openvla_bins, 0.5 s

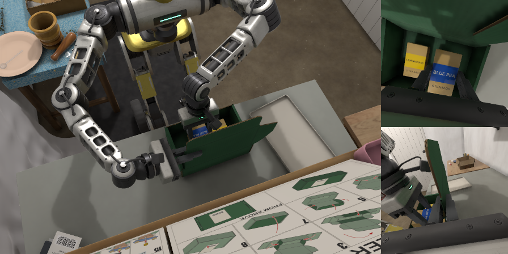R 16 67 884, 90 -25 36, 39 83 -39, 8. L 31 20 1001, 8 60 80, -93 33 -16, 54. Base. Camera 1821, 1 -43 -90

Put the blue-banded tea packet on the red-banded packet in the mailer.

128 128 128 128 128 128 10 128 145 164 128 128 128 119 128 128 128
